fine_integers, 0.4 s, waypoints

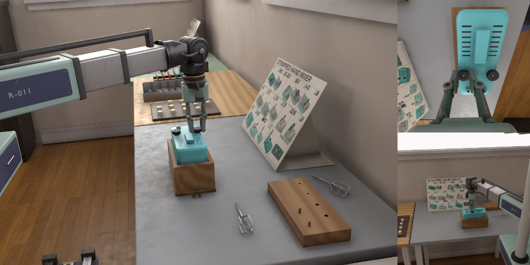R 626 309 152, 0 0 -100, -100 -4 0, 21. Base. Camera 493 -791 562, 12 93 -36, 99 -14 -5
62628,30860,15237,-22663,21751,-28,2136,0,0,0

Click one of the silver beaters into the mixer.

62629,30862,15687,-22743,21664,-29,3153,-1,3,3
